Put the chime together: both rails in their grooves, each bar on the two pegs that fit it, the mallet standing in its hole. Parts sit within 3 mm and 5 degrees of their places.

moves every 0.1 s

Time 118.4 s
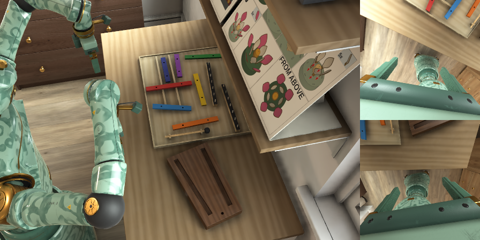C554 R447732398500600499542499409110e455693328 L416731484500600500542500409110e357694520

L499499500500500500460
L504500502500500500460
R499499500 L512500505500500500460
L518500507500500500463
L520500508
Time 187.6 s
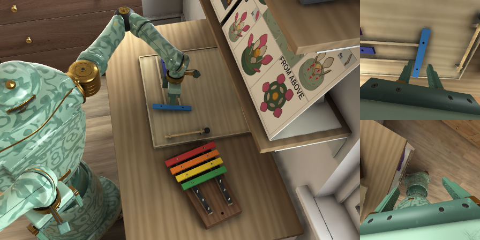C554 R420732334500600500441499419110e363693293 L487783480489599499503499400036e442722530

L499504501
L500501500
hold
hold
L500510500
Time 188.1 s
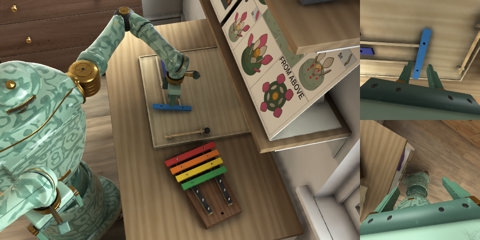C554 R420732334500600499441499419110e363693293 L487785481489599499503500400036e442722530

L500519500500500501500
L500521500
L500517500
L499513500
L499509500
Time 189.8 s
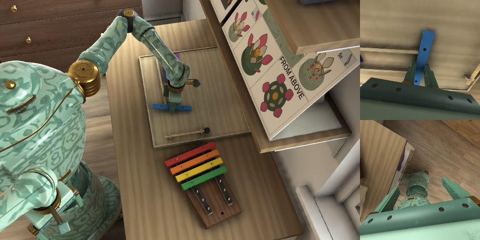C554 R420732334500600499441499419110e363693293 L487796480488599500503500400021e444723529

L499488500e497502501
L499477499e495502502
L501468496500498499500
L504463490500496499500
L508465477500495499500
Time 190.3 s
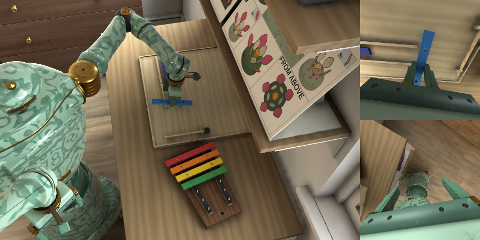C554 R420732334500600499441499419110e363693293 L488784478489599499506500400021e443723530

L512470464501494499500
L515481454501494499500
L517491449500494499500
L518497447499494498500
L517499447499494498500
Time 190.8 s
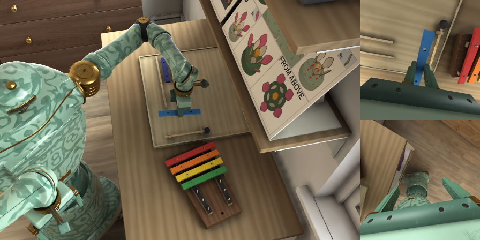C554 R420732334500600499441499419110e363693293 L497775456492600499517501401021e465726517

L517499447500493498500
L518499447500493498500e535509457
L519499447500494497500
L518499447500494497500
L518500447500494497500
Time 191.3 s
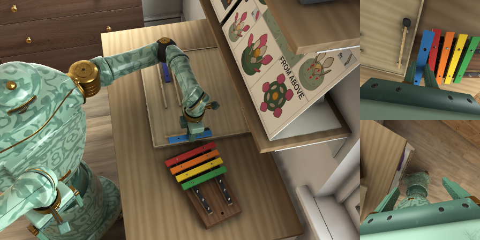C554 R420732334500600499441499419110e363693293 L508775428495600500528501404021e483731494

L518500448500494497500
L518500449500494497500
L517500450500494498500
L516500454500494498500
L515501459500495497500
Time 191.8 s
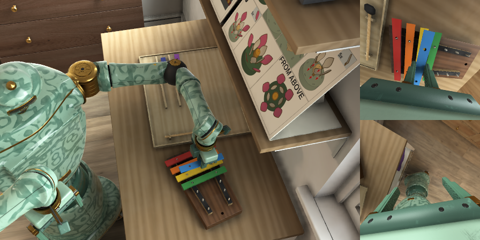C554 R420732334500600499441499419110e363693293 L518775402497600501539502408021e492731467

L513503465500496497500
L511505470500496498500
L508509478500497498500
L506512487500498498500
L503511495
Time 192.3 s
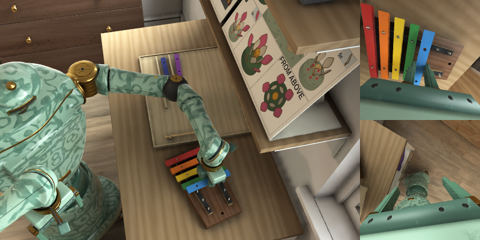C554 R420732334500600499441499419110e363693293 L524779388500600502544501410021e492733452

L501507499
L500504500
hold
hold
L500499501
hold
